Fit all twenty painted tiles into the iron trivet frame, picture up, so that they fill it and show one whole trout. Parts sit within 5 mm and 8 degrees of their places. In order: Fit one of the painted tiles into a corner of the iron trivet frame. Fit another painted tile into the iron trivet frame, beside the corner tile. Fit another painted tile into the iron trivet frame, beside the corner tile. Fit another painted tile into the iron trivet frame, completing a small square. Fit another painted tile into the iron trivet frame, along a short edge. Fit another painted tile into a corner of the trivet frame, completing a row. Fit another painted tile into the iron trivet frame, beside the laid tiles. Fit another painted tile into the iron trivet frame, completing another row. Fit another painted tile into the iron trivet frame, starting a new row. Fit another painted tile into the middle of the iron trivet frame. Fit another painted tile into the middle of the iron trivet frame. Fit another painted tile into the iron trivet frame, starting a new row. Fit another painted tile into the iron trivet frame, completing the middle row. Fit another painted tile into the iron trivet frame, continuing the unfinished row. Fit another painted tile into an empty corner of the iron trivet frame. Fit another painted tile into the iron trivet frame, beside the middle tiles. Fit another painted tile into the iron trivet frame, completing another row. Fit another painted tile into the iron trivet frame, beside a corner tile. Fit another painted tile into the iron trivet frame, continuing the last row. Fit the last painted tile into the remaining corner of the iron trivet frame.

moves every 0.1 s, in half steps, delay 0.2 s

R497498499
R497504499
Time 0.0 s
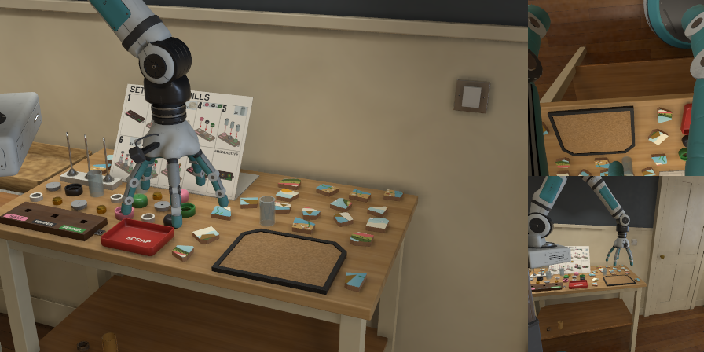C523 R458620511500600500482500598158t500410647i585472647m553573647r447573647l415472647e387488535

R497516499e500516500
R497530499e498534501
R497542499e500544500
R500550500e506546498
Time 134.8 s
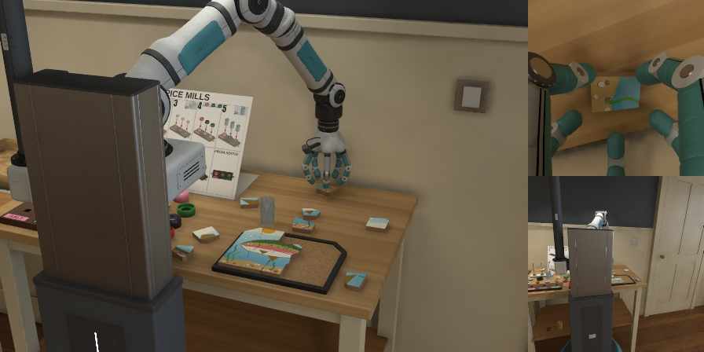C523 R542680671500600500508500600066t500459646i539488647m524533647r476533646l461487646e486547621

R499516498500502500500t500503500i497501500m498497500r502497500l503501500
R499534498t500504500i495501500m497496500r503496500l504501500
R499534498i495501500m497496500
R499524498t500504500i495501500m497496500r503496500l504501500
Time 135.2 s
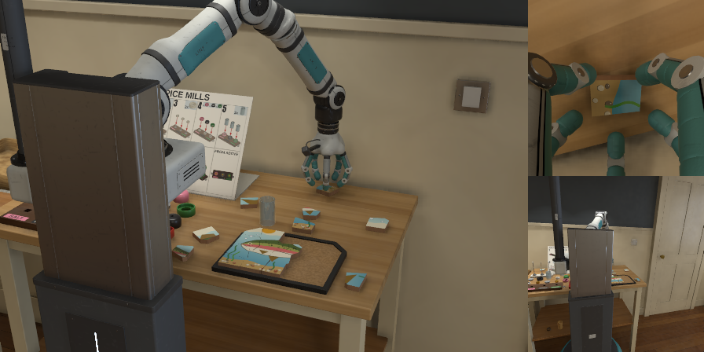C523 R542682671500600500509500600063t500460646i538488647m523532647r477532646l462487646e487548622

R500512500t500504500i495502500m497496500r503496500l504502500
R499502498t500504500i495502500m497496500r503496500l504502500
Rt500504500i495502500m499499500r503496500l501501500
Rt500504501i495502500m500501500r503496500l499500500
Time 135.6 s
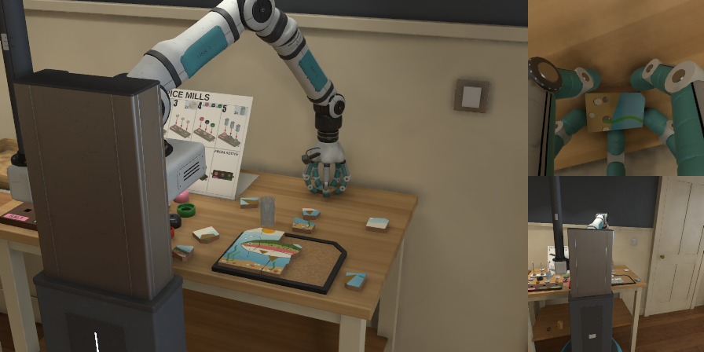C523 R542687671500600500509500600051t500466646i531490647m520527647r481527646l466489647e489552623

Rt500504501i499500500r503496500
Rt500505500r500500499
Rt500502499i496501499m498497499r502497499l502501499
Rt500504498i491504497m495493498r505493497l507502498
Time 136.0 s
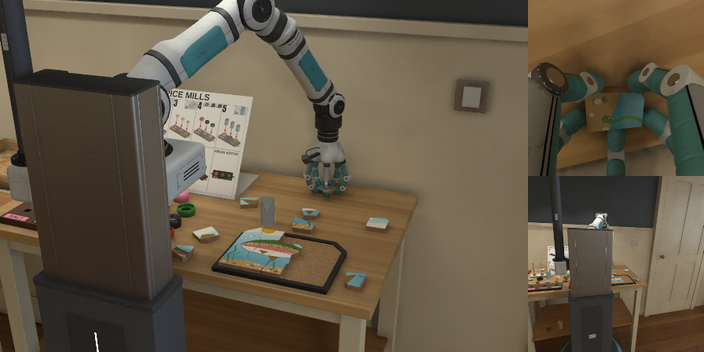C523 R542687671500600500509500600048t500471647i529490647m520528647r482526647l465489647e489551623

Rt500507497i487505495m492489496r508488495l512504497
R499496498t500509496i488505494m492489495r509487494l512504496
R499484498m493490495r509488494l512505496
R501470494500502500500i489505495
R508450473500508500500t500507497
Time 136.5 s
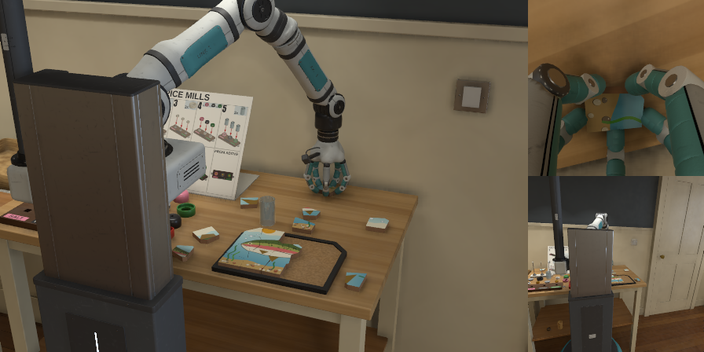C523 R542686671500600500509500600044t500472646i526491646m518526646r482524647l467489646e488551623

R517436447500518500500
R527442416500528500500
R534458394500536500500
R539466384500540500500
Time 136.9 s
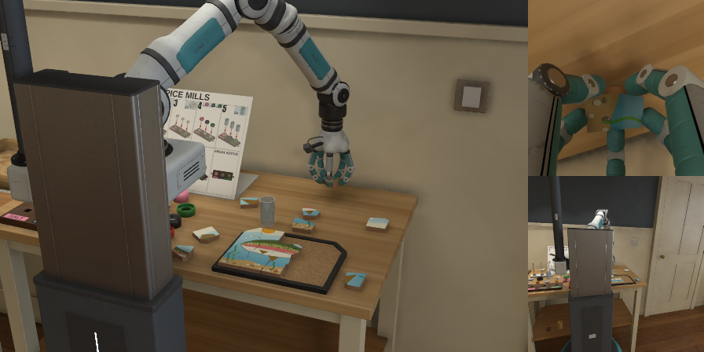C523 R545675663500600500519500598044t500472646i526490646m519526646r482524647l467489646e487544618

R538470382500540500500
R537474385500538500500m492492495r508488494l512506495
R534476394497536499500
R525478423497526499500
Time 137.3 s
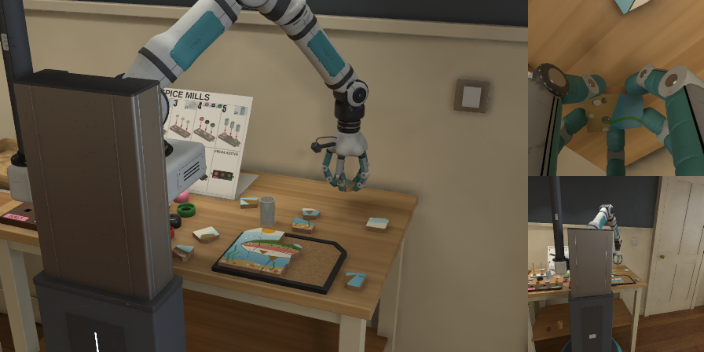C523 R554668634500600501550499586044t500472646i526490646m518526646r482524647l467489646e489534601

R515482451500516500500i490506496m492491496
R506490477500508500500
R500494493
hold
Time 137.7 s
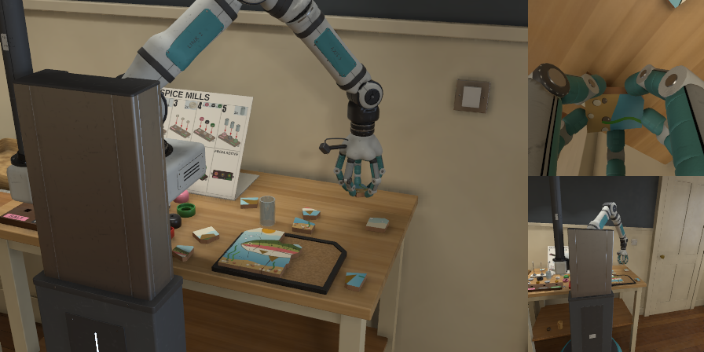C523 R559665622500600501562499578044t500472646i526491646m518526646r482524647l467489646e490532595

hold
hold
B497505500
B491513500
B484522501
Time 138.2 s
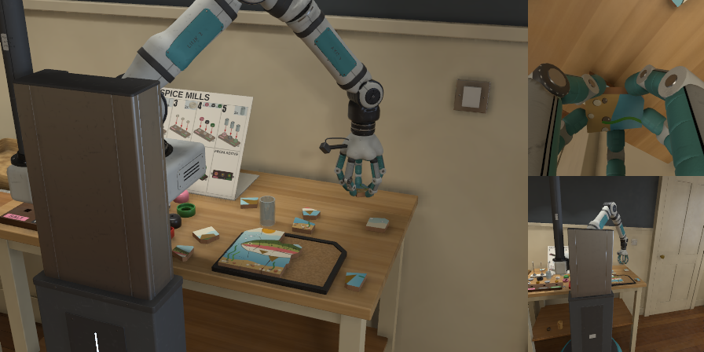C523 R559665622500600500562500578044t500472646i526491646m518526646r482524647l467489646e489532594

B478530501
B474536501
B470541502
Ri491506496l512507495 B468544502
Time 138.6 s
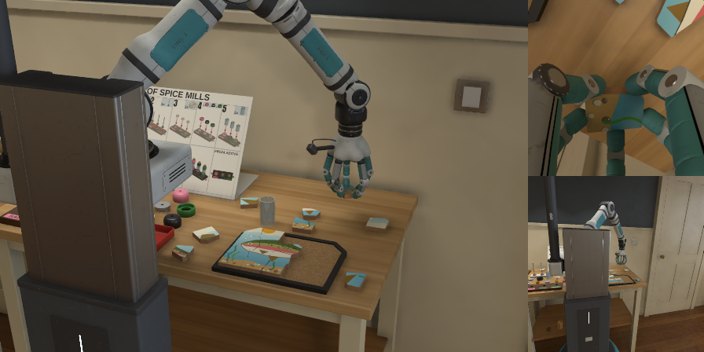C523 R548664619500600500562500578044t500472646i526491646m518526646r482524647l467489646e478531592

B467545502
B467545502
B469543501
B472540501
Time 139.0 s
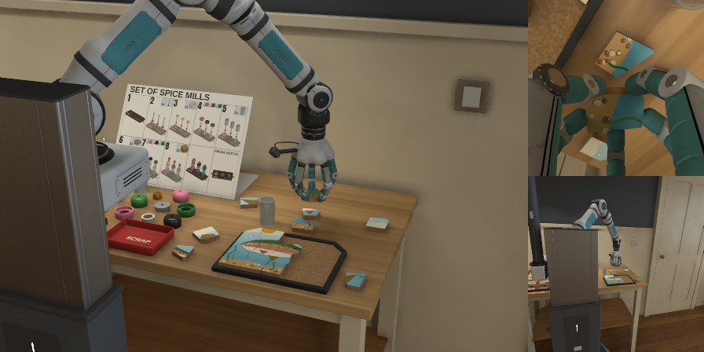C523 R525664614500600500562500579044t500472646i526491646m518526646r482525647l467489646e456532586

B475534501
B480527501
Rt500506498i492506496 B486519501
B493510501
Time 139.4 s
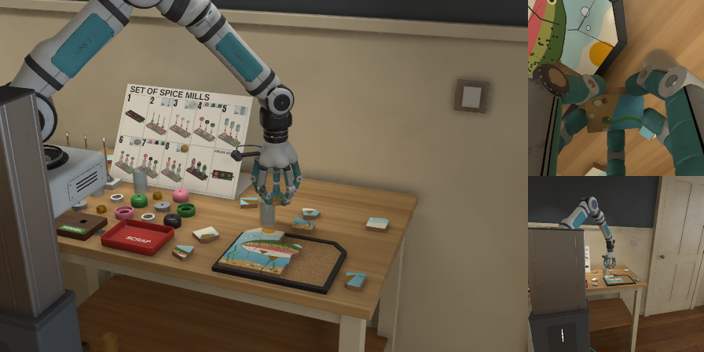C523 R501664608500600500561500579044t500472646i526491646m518526646r482525647l467489646e431532579

hold
hold
hold
hold
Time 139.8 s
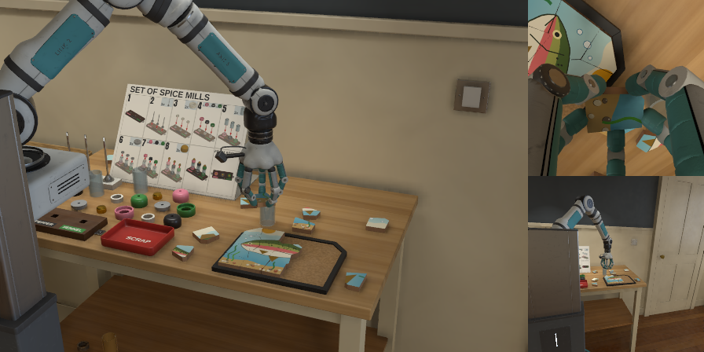C523 R497664607500600500561500579044t500472646i526491646m518526646r482525647l467489646e428532579

hold
R501500484501504502500
R509504467501510502500
R520508440501520504500
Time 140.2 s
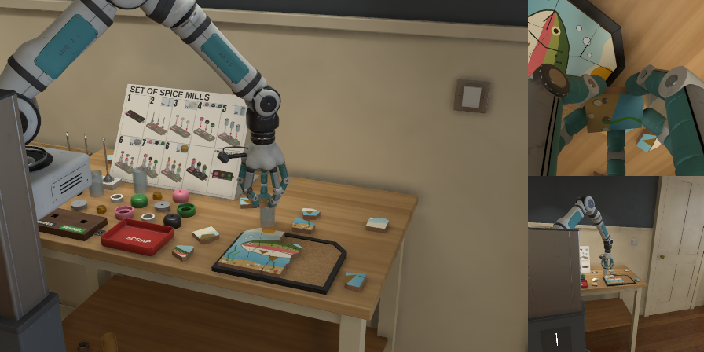C523 R497664607500600500561500579044t500472646i526491646m518526646r482525647l467489646e428532579

R528510418503528508500
R533514403503532508500
R534516394501534509500
R536518393500534510500
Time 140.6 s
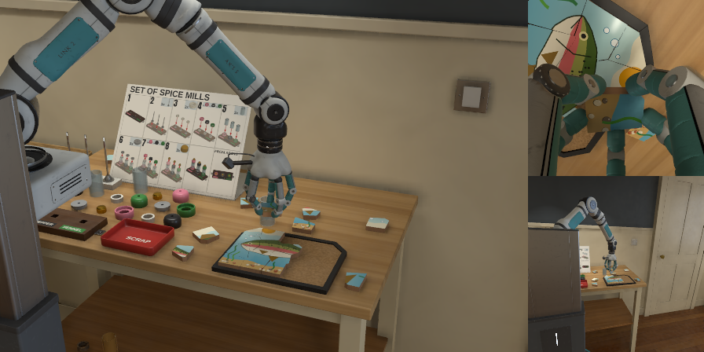C523 R501667595496600502572501569044t500472646i526491646m518526646r482525647l467489646e432534573

R534522394500534510500
R532530401500534510500t499505498i493506497r508487494l512507495
R528536410498530508500
R521532435499520506500
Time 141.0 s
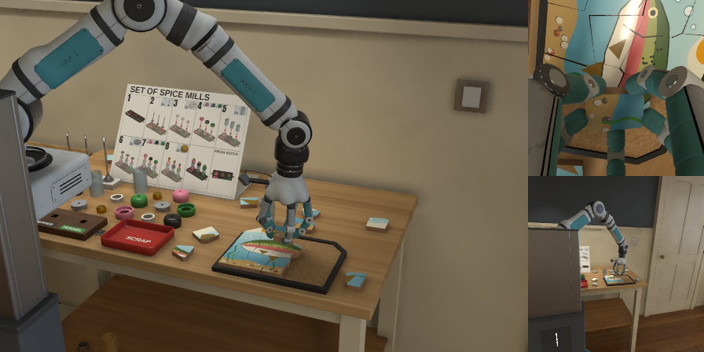C523 R510672569488599505589508545044t500472646i526491646m518526646r482525647l467489646e442544559

R512522460499512503500
R503510483498506501500
R499502496
R498498501499500498500
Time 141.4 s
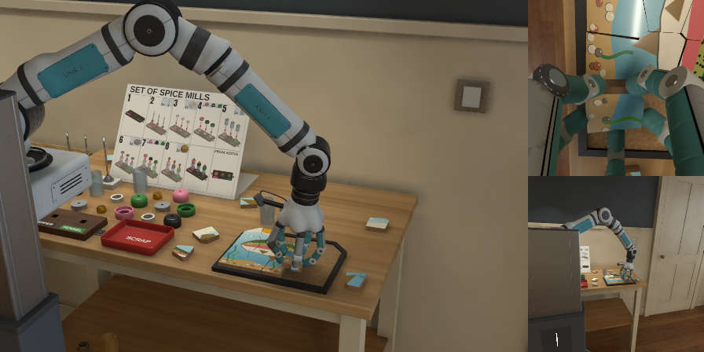C523 R515679556484599507594513532044t500472646i527491647m518526646r482525647l467489646e447551553

hold
R498498501
R500502500
R500506500
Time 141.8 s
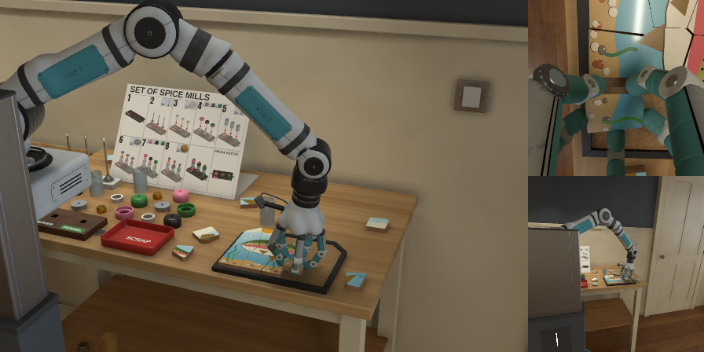C523 R515679556485599506594512532044t500472646i527491647m518526646r482525647l467489646e447551553

R498512501t499505498i493506497m491491495l512508495
R498514501
R498512501
R497508499
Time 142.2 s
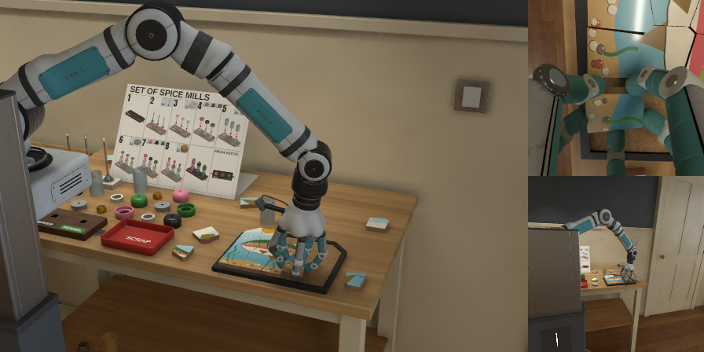C523 R515681556485599506594512532044t500472646i527491647m518526646r482525647l467490646e448553553

R494504502500502500500
R491500504
R492498503
hold
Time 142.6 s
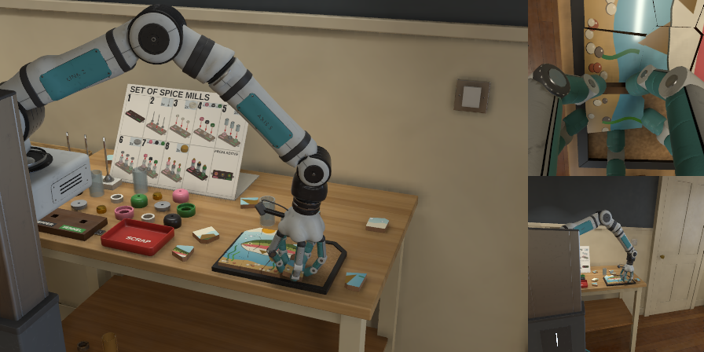C523 R515683557485599506594512531044t500472646i527491647m518526646r482525647l467490646e448553554

hold
Rt499503499i495505498m493493497r506490496l509506497
Rt500501500i498502500m498498499r502496499l503502499
Rt500499500i501500500m501500500r500501500l499500500
Rm501500500
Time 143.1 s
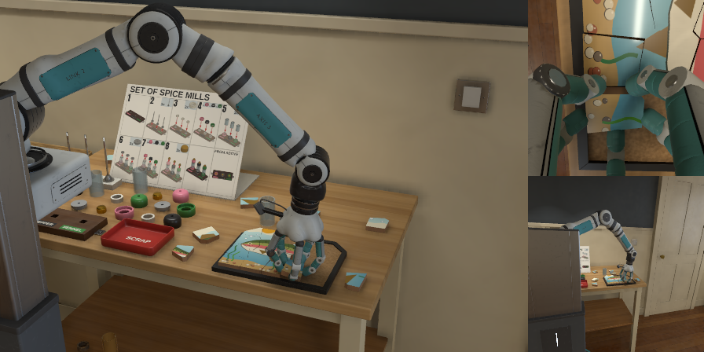C523 R514683557485599506594512531045t500472646i526491646m518527646r482525647l467490646e448553554

Rt500499500m501500500r500500499
Rt500499500i502500500m500501500l499500500
Rt500496500i504499500m501503500r499502500l497499500
Rt500491500i510497500m504505500r496505500l493498500
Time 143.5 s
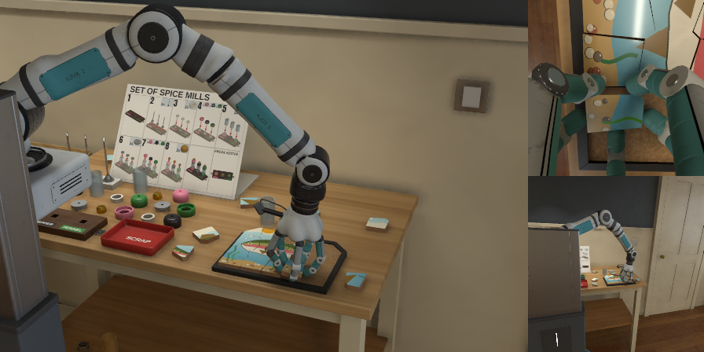C523 R514683557485599506594513531048t500471646i527491646m520528647r481527647l465489647e448553554

Rt500489500i512496500m505506500r495507500l492497500
Rt500493500i508497500m504504500l495498500
R497498499i504499500m501501500r498502500l499499500
Rl502500500
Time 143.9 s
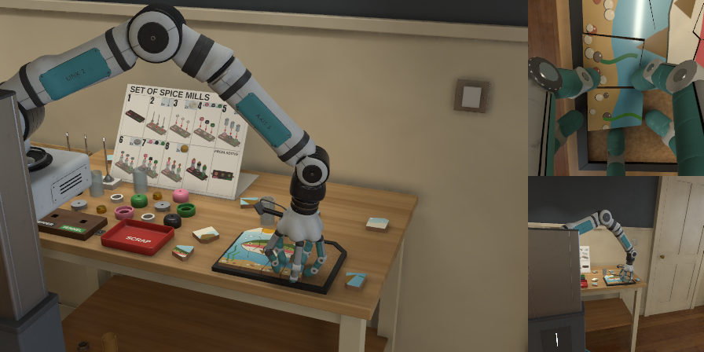C523 R514683557485599506594513531063t500461646i537488646m523533647r477532647l458487647e448553554

hold
Rl503501500
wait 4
R498498501
hold
hold
hold
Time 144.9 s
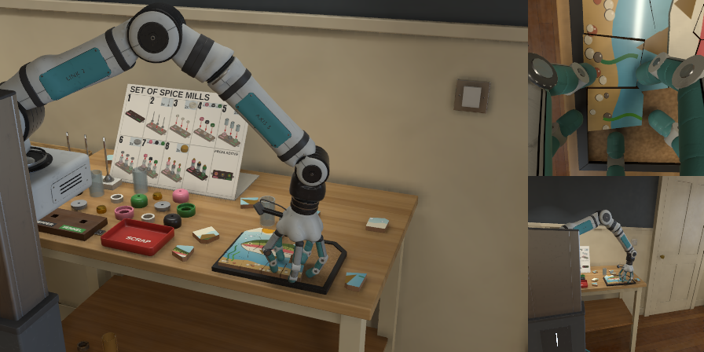C523 R514683557485599506594512531065t500460646i539487647m524533647r476533647l461487647e448553554

R498486501t500497500i503499500m502502500r498503500l497499500
R497474502
R487466509500498500500i502499500
R475464520501492497500l499500500
R451474541501484494500
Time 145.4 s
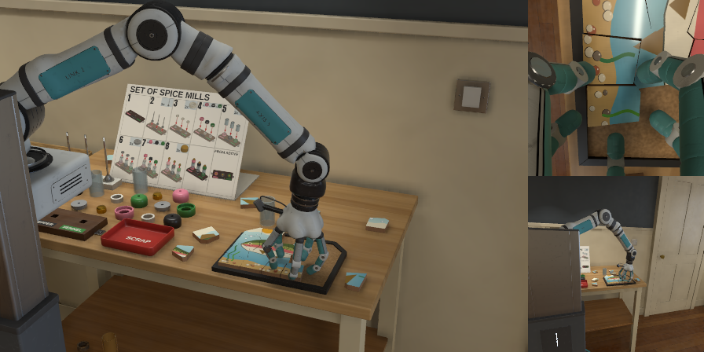C523 R514680558485599506594512531070t500457646i541487647m525535647r474535647l459486647e446549554

R430488560501478494500
R416496572500474493500
R410498578499472491500
R409500579500472493500
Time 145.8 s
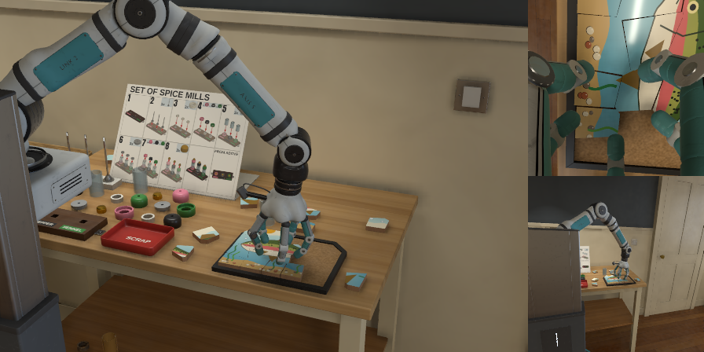C523 R502676568488599505590508544071t500457646i541486647m526535647r474536647l458486647e438538561

R408502578500472493500
R409504577500470493500
R409504577500470493500
R413506574500472493500
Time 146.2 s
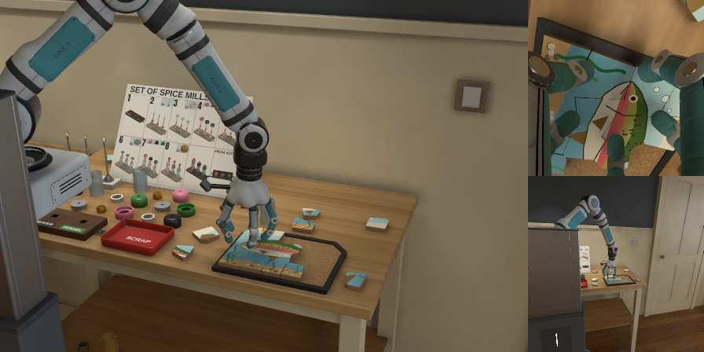C523 R484676583493600502580504560071t500457646i541486647m526535647r474536647l458486647e430531569

R421508569500476493500
R442510549499482496500
R464510529499488498500
R483506511
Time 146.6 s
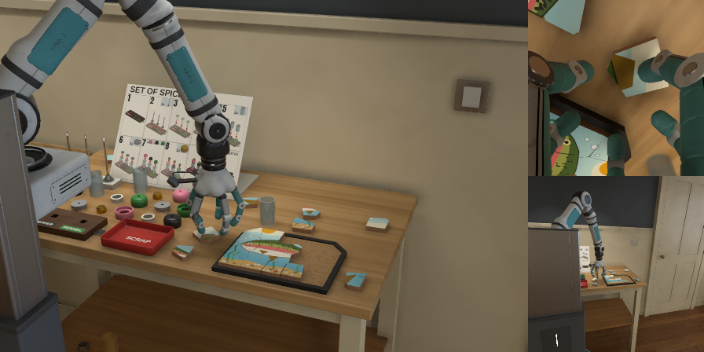C523 R465678600499600500565500576071t500457646i541486647m526535647r474536647l458486647e421526579

R494500502
R499498498
hold
hold
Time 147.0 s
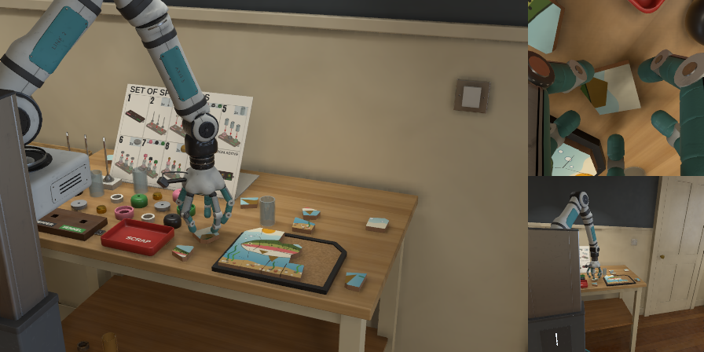C523 R461679604500600500561500579071t500457646i542486647m526535647r474536647l458486647e420526582

hold
hold
R501498497
hold
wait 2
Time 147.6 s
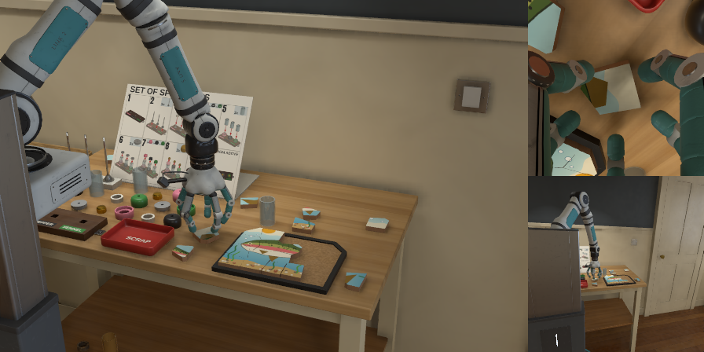C523 R461679604500600500561500579071t500457646i542486647m526535647r474536647l458486647e420526582

R499518498t500503500i497501500m497496500r503496500l504501500
R499536498t500505500i495502500m497495500r504495500l505502500
R499536498m497495500l505502500
R499524498t500505500i495502500m497495500r504495500l505502500
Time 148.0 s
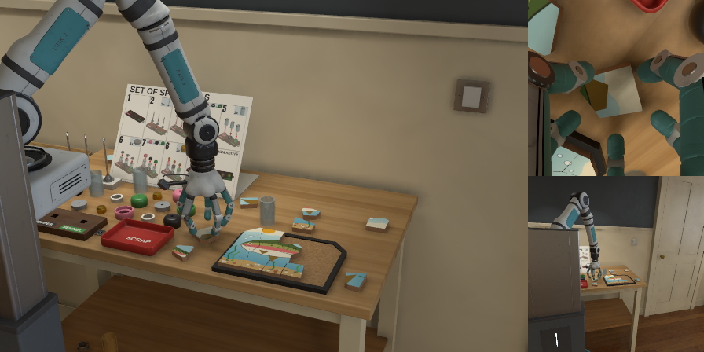C523 R461683604500600500561500579065t500459646i539487647m524533647r476533647l461487647e422529583

R499512498t500505500i495501500m496495500r504495500l505502500
Rt500505500i495501500m496495500r504495500l505501500
Rt500499500i500499500m499499500r504495500l500500499
Rt500501500i498501500m498497499r502498499l503501499
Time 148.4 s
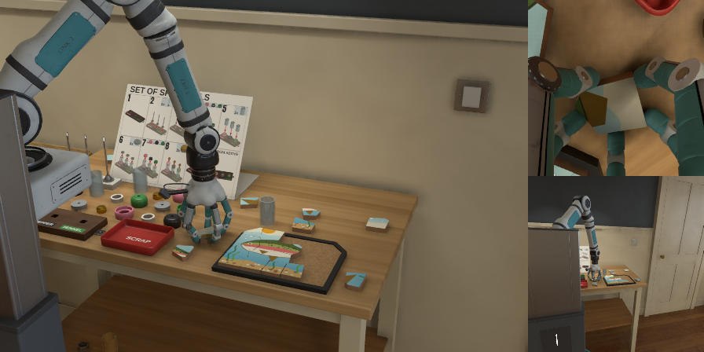C523 R461687604500600500561500579054t500464647i535489647m521528647r480528647l465489647e425531584

Rt500505498i493502498m495493497r504494497l508502497
Rt500510497i488504496m492490495r506491495l513504496
Rt500511496i487504495m490489494r507489495l514504495
Rm491490495r507490495
Ri489502496
R497496499i489501496l514504495
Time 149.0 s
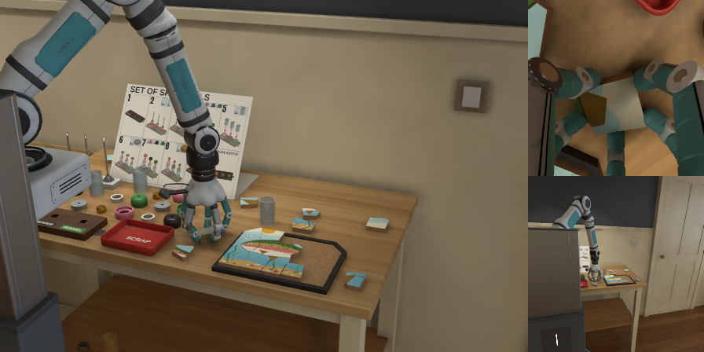C523 R461687604500600500561500579051t500465646i533490646m520526646r481526647l465489646e425531584

R499484498t500509497
R503472498502502499500
R524458493502512499500
R548450489500524500500
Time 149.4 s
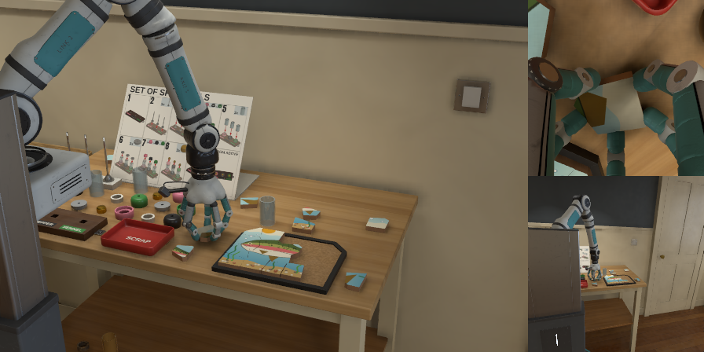C523 R461684604500600500562500579051t500465646i533490646m520526646r481526646l465489646e423529583

R581462484500540500500
R606480478500552500500t500510497i489500497m491491496
R617492476500556500500
R620498476500558500500
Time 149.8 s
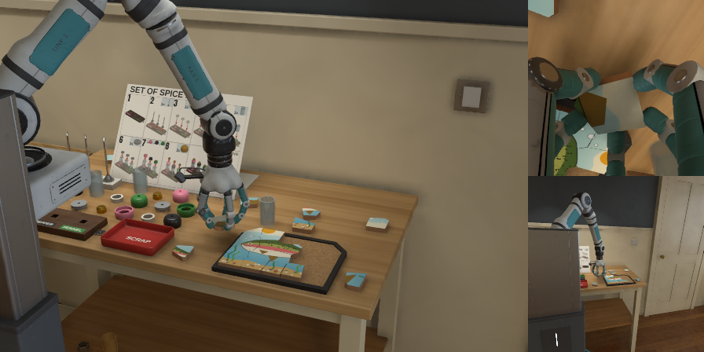C523 R478676601500600500582500558051t500465646i533490646m520526646r481526646l465489646e426529578

R618502478500558500500
R613502478499556498500i488500496m490492496
R596504481499548498500
R575506485501538497500
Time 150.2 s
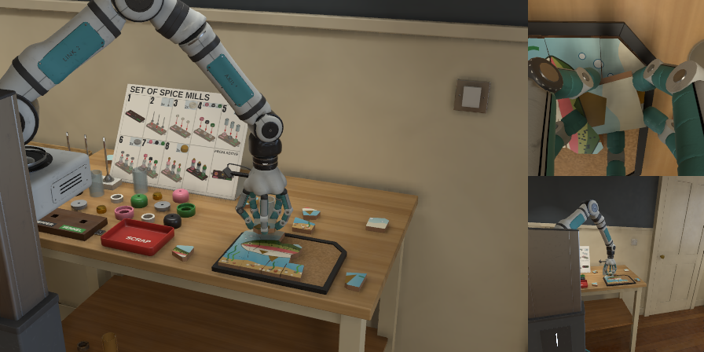C523 R505677596500600500599500517051t500464647i533490646m520526647r481526646l465489646e437541575

R542512491501522497500
R514514495
R502508499
Ri488499496r506490496
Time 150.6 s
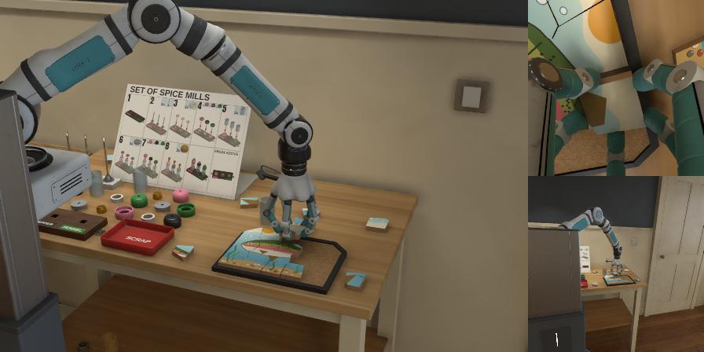C523 R516680594500600500600500499051t500465647i533490646m520526647r481526646l465489646e443549574

hold
R497498499500502500500
hold
hold
hold
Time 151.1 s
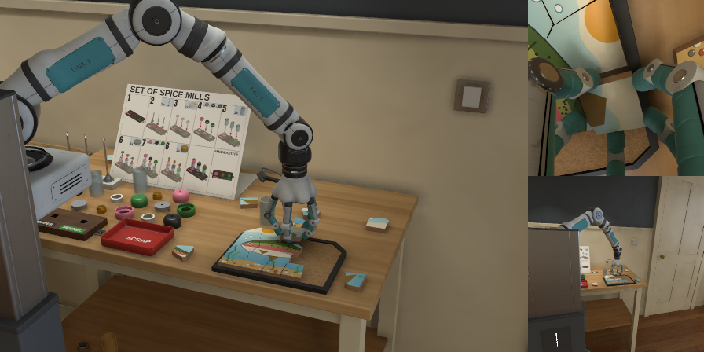C523 R516681594500600500600500498051t500464647i533490646m520526647r481526646l465489646e443549574

hold
R496496498
hold
R497496499t500510496i488498496m490493496l514503496
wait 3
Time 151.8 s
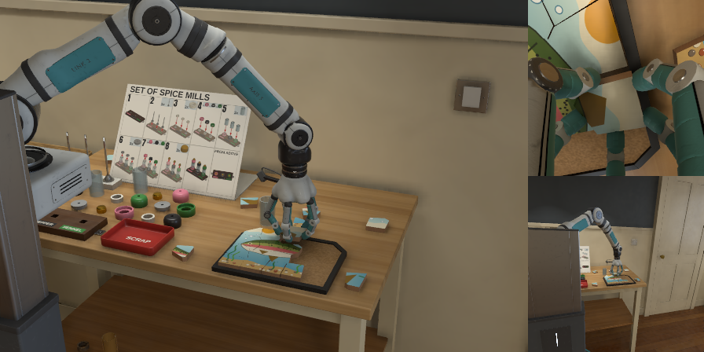C523 R516680594500600500600500498051t500464647i533489646m520526647r481526647l465488647e443549574

R497500499499500503500
R500502500497500507500
R500502500
R500500500
R497502499
